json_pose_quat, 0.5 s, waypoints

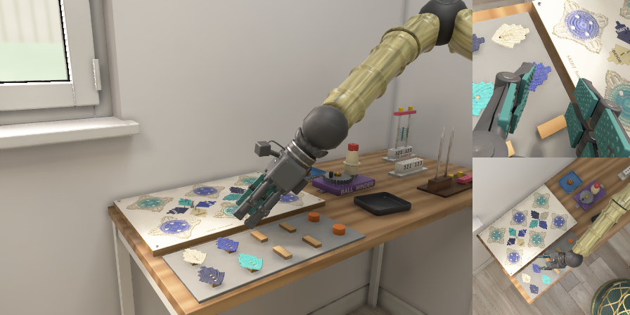R 731 -33 83, 57 28 -77, 45 -90 1, 47. Base. Camera 388 571 390, 51 -82 -27, -85 -53 0
{"arm": {"position": [0.731, -0.033, 0.083], "rotation": [0.074, -0.916, -0.216, -0.330], "gripper": 0.047}, "base": [0.000, 0.000, 0.000]}

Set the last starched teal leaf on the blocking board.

{"arm": {"position": [0.707, 0.014, 0.077], "rotation": [-0.025, -0.934, 0.066, -0.350]}}
